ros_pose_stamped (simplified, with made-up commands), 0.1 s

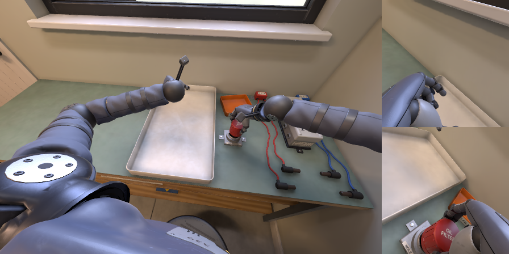R 559 23 99, 0 0 -100, 74 68 0, 50, tips 14 14 124, 24 78 126, 6 79 126, -10 43 56, -22 42 51. L 619 329 175, 77 -13 -62, -17 -99 0, 39, tips 15 -10 124, 15 -84 125, 6 -43 74, -10 -40 67, -22 -39 60. Base. Head 26 51. Camera 119 34 576, 56 28 -78, 44 -90 0
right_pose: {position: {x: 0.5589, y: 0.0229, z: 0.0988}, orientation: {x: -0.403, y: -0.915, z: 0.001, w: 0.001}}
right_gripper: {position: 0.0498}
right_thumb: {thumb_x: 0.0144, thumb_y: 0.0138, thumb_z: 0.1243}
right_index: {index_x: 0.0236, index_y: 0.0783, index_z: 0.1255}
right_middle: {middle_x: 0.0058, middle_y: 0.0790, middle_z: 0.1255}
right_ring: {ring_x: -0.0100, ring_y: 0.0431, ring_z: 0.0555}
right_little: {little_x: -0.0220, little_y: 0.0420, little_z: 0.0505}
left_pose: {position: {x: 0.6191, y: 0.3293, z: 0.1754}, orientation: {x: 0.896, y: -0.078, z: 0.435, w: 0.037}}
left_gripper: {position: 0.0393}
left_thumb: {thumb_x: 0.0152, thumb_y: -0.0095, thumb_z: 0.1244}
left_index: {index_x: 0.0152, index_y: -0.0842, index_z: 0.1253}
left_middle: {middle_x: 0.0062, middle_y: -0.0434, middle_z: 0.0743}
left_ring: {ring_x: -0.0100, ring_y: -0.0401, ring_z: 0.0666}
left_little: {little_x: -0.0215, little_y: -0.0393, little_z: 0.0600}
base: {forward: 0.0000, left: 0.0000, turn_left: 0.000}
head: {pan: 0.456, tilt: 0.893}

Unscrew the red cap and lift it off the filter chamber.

right_pose: {position: {x: 0.5583, y: 0.0226, z: 0.1366}, orientation: {x: -0.403, y: -0.915, z: -0.002, w: -0.002}}
right_gripper: {position: 0.0353}
right_thumb: {thumb_x: 0.0171, thumb_y: 0.0474, thumb_z: 0.1155}
right_index: {index_x: 0.0223, index_y: 0.0607, index_z: 0.1224}
right_middle: {middle_x: 0.0054, middle_y: 0.0610, middle_z: 0.1203}
right_ring: {ring_x: -0.0102, ring_y: 0.0434, ring_z: 0.0554}
right_little: {little_x: -0.0216, little_y: 0.0420, little_z: 0.0505}
left_pose: {position: {x: 0.6170, y: 0.3272, z: 0.1752}, orientation: {x: 0.896, y: -0.078, z: 0.435, w: 0.037}}
left_gripper: {position: 0.0395}
left_thumb: {thumb_x: 0.0153, thumb_y: -0.0092, thumb_z: 0.1244}
left_index: {index_x: 0.0155, index_y: -0.0847, index_z: 0.1253}
left_middle: {middle_x: 0.0062, middle_y: -0.0434, middle_z: 0.0736}
left_ring: {ring_x: -0.0100, ring_y: -0.0401, ring_z: 0.0667}
left_little: {little_x: -0.0213, little_y: -0.0393, little_z: 0.0601}
